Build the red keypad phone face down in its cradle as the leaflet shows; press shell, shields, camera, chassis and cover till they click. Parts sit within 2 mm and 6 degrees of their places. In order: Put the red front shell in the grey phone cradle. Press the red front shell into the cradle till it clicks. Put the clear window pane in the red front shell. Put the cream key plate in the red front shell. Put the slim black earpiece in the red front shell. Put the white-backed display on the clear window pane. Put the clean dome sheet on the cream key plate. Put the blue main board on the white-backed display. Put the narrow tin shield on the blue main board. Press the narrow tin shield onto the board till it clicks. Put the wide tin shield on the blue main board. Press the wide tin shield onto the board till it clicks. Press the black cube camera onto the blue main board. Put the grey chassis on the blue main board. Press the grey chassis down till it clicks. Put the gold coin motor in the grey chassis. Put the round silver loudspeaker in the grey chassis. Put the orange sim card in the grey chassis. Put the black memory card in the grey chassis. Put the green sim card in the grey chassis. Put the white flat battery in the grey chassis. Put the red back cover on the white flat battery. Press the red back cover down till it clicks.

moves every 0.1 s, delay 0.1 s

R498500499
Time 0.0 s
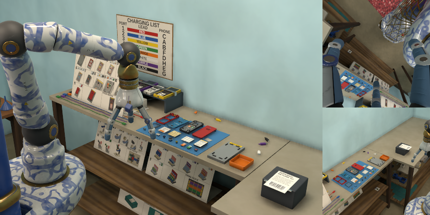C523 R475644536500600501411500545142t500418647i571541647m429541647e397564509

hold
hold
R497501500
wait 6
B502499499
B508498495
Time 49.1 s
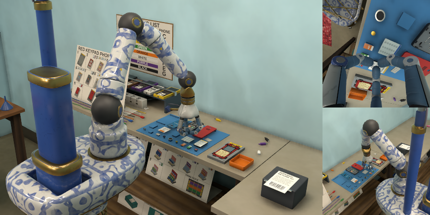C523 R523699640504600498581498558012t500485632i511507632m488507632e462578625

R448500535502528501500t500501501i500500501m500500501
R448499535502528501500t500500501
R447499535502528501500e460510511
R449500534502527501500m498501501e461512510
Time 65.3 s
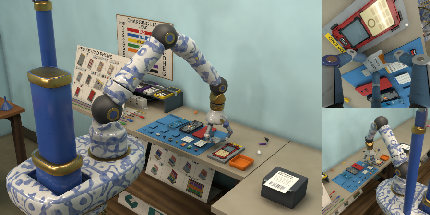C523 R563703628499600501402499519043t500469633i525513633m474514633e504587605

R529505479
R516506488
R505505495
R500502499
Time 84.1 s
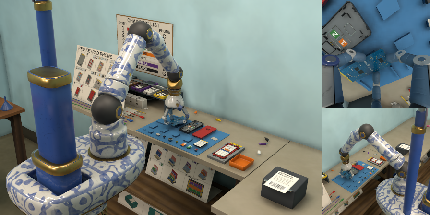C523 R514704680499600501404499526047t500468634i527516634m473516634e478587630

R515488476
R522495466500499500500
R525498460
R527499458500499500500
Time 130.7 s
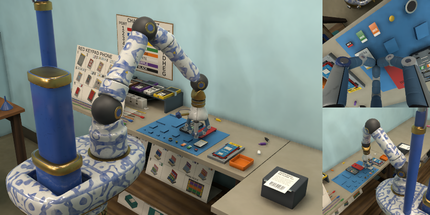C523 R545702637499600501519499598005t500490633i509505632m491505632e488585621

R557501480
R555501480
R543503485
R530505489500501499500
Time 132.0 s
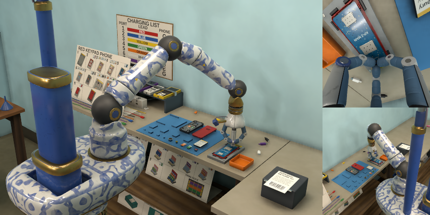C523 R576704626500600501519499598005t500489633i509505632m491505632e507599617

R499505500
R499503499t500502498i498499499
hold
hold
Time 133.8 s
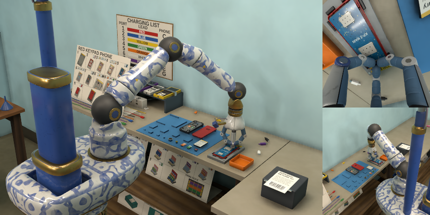C523 R576706626500600501519499598006t500489632i509505632m491505632e507600617

hold
hold
Rt500501499i499500499m501499499
Rt500500499i500499500m501500500
Rt500499500i501500500m499501500
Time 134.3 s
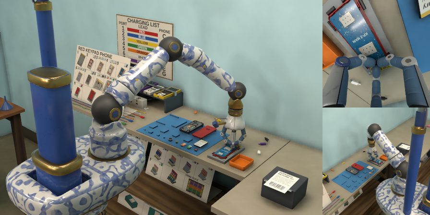C523 R576706626500600501519499598006t500489632i509505632m491505632e507599617

Rt500498500i502501500m498501500
Rt500497500i503502500m497502500
hold
Rt500498500m498501500
hold
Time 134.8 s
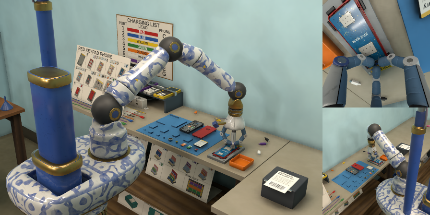C523 R576707626500600501519499598012t500486632i512507632m488507632e507599617

R500499500t500499501
R500498500
R499497499
R499497499
R499498499
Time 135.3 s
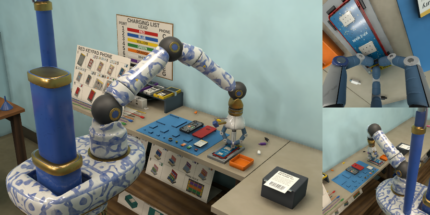C523 R576706627500600501519499598013t500485633i512507632m487507632e507599617

R499499499
hold
hold
R499496499
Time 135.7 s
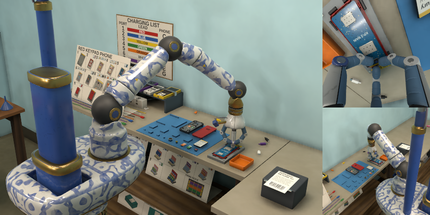C523 R576705626500600501519499598013t500485633i512507632m487507632e507599617

R499492500t500497500i503502500m497501500
R497490502500499500500t500492500i508505500m492504500
R493489507500497500500t500487500i512507500m488507500e495499507
R485492520500494500500t500485501i513508501m487508501e489498512
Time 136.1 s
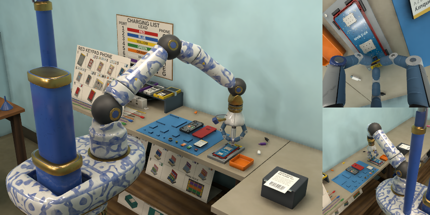C523 R575701628500600501517499599028t500478633i519511632m481511632e505596618

R477496533500491500500t500490501e485498515
R471498542500488500500e482499518
R467499546500487500500e480500520
R465499548500486500500e481501520
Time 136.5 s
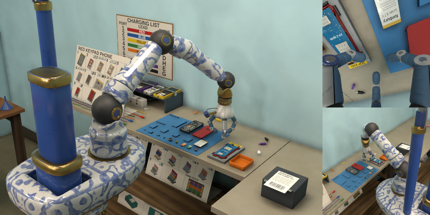C523 R563700646500600501500499600049t500467634i528516633m472516633e496593624

R465499549500486500500e482503519
R465499549500487500500e483506519
R466499548501487501500e484509518
R469500544501487501500
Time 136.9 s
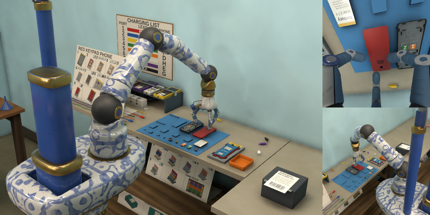C523 R547699667500600501479499598049t500467634i528516633m472516633e486593631

R474500537500489500500
R482500524500493500500
R490500512
R496499504501499500500
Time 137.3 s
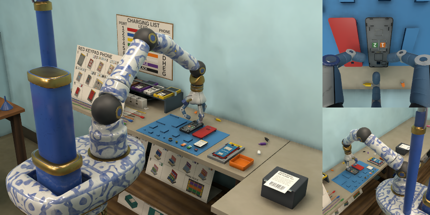C523 R539699679500600501468499595049t500467634i528516633m472516633e482595635

hold
hold
hold
hold
R499504499
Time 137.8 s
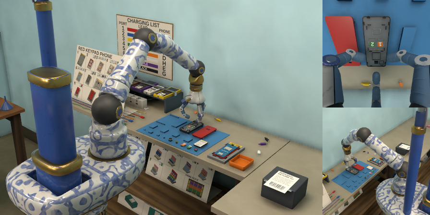C523 R538699679500600501468499595049t500467634i528516633m472516633e482595635

R499509499
R499512499
R498513499
R498511499
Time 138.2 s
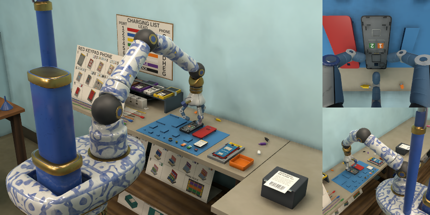C523 R538703679500600501468499595049t500467634i528516633m472516633e483597636

R499508499
R499505499
R499503499
hold
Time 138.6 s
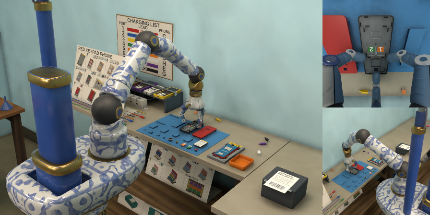C523 R538707679500600501468499595049t500468633i528516633m472516633e484598637

hold
R499502499
hold
hold
hold
Ri501499501
hold
hold
R499503499
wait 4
Rt500504499i496497500m504497499
hold
Rt500499500m504498500
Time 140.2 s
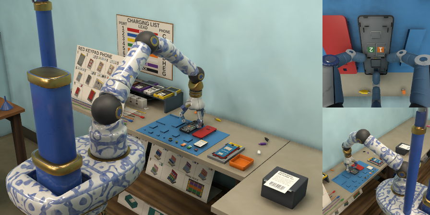C523 R538707679500600501468499595046t500468633i527516633m473515633e484598637

Rt500501500i498499499m501500499
Rt500502500i497498499m501500499
hold
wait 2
R499497499
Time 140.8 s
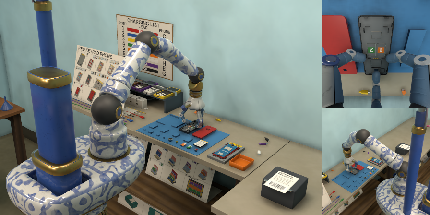C523 R538707679500600501468499595044t500468633i526516633m476514631e484598637

R500492498
R503487493t500503499m501499500
R507484485i498497499
R516489470
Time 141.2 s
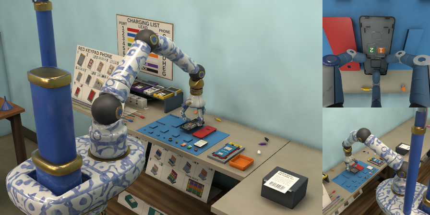C523 R540702676500600501468499595043t500469633i525516633m477513631e484595634

R524495455e516496487
R528499447
R530499443
R530500442
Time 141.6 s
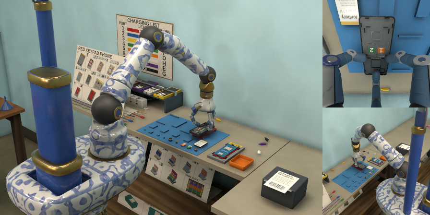C523 R553701655500600502468498595042t500469633i525516633m477513631e491591625

R531500442
R530501444
R529502446e524509484
R523503456
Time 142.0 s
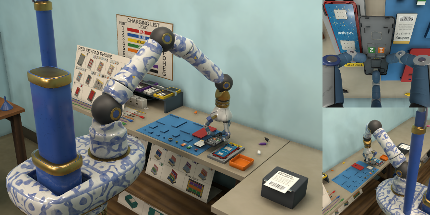C523 R567701631500600502468498595042t500469633i525516633m477513631e501591615

R516504468
R508504482
R503504493
hold
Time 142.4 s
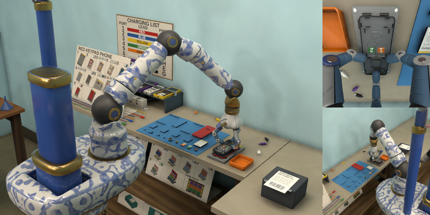C523 R572703622500600502468498595043t500469633i526516633m477513631e505592612

hold
hold
R499502499500499499500
R498505499
R498504499501499500500
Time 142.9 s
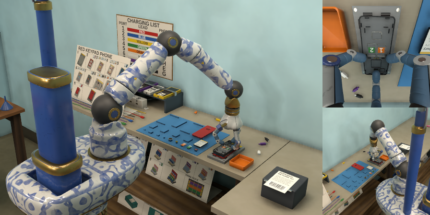C523 R572704622501600501467499594043t500469633i526516633m477513631e506593612

R499503499501499500500t500502498i498496498
hold
hold
hold
